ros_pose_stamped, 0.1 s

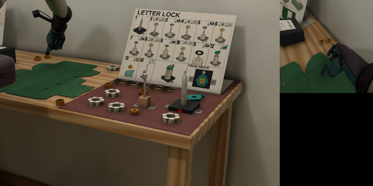R 680 189 57, -18 28 -94, 86 51 -1, 19, tips 16 23 106, 17 71 108, 6 44 74, -10 40 66, -22 39 60. Base. Camera -751 -866 465, 87 37 -32, 39 -92 1
pose: {position: {x: 0.6800, y: 0.1893, z: 0.0567}, orientation: {x: -0.487, y: -0.857, z: -0.078, w: 0.149}}
gripper: {position: 0.0192}
thumb: {thumb_x: 0.0164, thumb_y: 0.0229, thumb_z: 0.1060}
index: {index_x: 0.0168, index_y: 0.0706, index_z: 0.1077}
middle: {middle_x: 0.0061, middle_y: 0.0436, middle_z: 0.0744}
ring: {ring_x: -0.0101, ring_y: 0.0404, ring_z: 0.0660}
little: {little_x: -0.0217, little_y: 0.0391, little_z: 0.0598}
base: {forward: 0.0000, left: 0.0000, turn_left: 0.000}

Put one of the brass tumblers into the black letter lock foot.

pose: {position: {x: 0.7205, y: 0.2515, z: 0.0462}, orientation: {x: -0.467, y: -0.865, z: -0.087, w: 0.160}}
gripper: {position: 0.0198}
thumb: {thumb_x: 0.0166, thumb_y: 0.0222, thumb_z: 0.1062}
index: {index_x: 0.0173, index_y: 0.0709, index_z: 0.1081}
middle: {middle_x: 0.0062, middle_y: 0.0436, middle_z: 0.0745}
ring: {ring_x: -0.0102, ring_y: 0.0404, ring_z: 0.0661}
little: {little_x: -0.0212, little_y: 0.0389, little_z: 0.0590}
base: {forward: 0.0001, left: 0.0002, turn_left: 0.000}
